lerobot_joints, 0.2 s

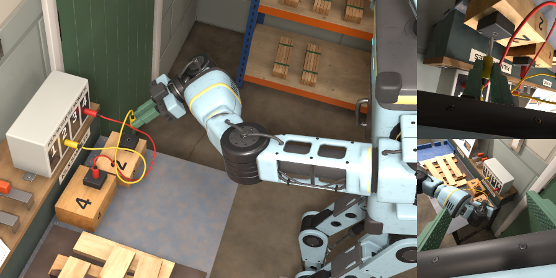R joints 106 49 -31 123 -86 87 8, 394 -159 565, 60 63 -50, 80 -49 34, 110. L joints 89 -1 -94 66 24 -92 -77, 626 26 126, 69 40 -60, -50 87 0, 13. Torso joints 485. Base. Camera 379 927 1132, 5 -66 -75, -98 -19 11
{"right_j1.pos": 106.1, "right_j2.pos": 48.5, "right_j3.pos": -31.0, "right_j4.pos": 123.5, "right_j5.pos": -86.5, "right_j6.pos": 87.2, "right_j7.pos": 8.3, "right_grip.pos": 100, "left_j1.pos": 88.6, "left_j2.pos": -1.3, "left_j3.pos": -93.7, "left_j4.pos": 66.3, "left_j5.pos": 23.6, "left_j6.pos": -91.8, "left_j7.pos": -76.8, "left_grip.pos": 12, "t1.pos": 484.5, "forward.pos": 0.0, "left.pos": 0.0, "turn_left.pos": 0.0}

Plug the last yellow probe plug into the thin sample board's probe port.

{"right_j1.pos": 106.1, "right_j2.pos": 48.6, "right_j3.pos": -30.9, "right_j4.pos": 123.5, "right_j5.pos": -86.4, "right_j6.pos": 87.2, "right_j7.pos": 8.2, "right_grip.pos": 100, "left_j1.pos": 88.4, "left_j2.pos": 1.7, "left_j3.pos": -93.7, "left_j4.pos": 69.2, "left_j5.pos": 23.2, "left_j6.pos": -91.8, "left_j7.pos": -76.7, "left_grip.pos": 0, "t1.pos": 484.6, "forward.pos": -0.3, "left.pos": 0.1, "turn_left.pos": 0.0}
